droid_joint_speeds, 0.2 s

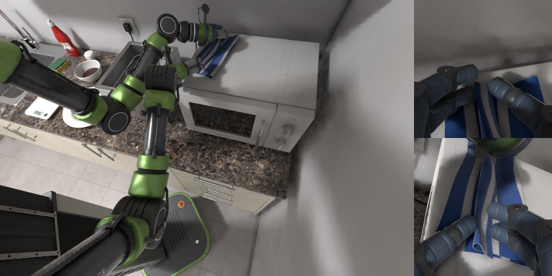R joints -55 18 95 12 -62 65, 504 316 1204, 83 41 -37, 55 -66 50, 10, tips 0 -14 145, 12 13 147, -12 13 147. L joints 27 9 105 51 -60 61, 674 429 1208, 82 36 -44, 43 -90 5, 10, tips 0 14 145, 12 -13 146, -12 -13 146. Torso joints 824. Camera 320 -214 1669, 15 46 -87, 88 -46 -9

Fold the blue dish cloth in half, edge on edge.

[-0.02, 0.01, 0.00, -0.02, 0.00, 0.03, 0.84, 0.000, -0.013, 0.000, 0.000, 0.013, -0.001, 0.000, 0.015, -0.005, 0.03, 0.01, 0.01, 0.01, -0.03, 0.00, 0.83, 0.000, 0.020, 0.002, 0.000, -0.021, -0.005, 0.000, -0.021, 0.000, 0.000]
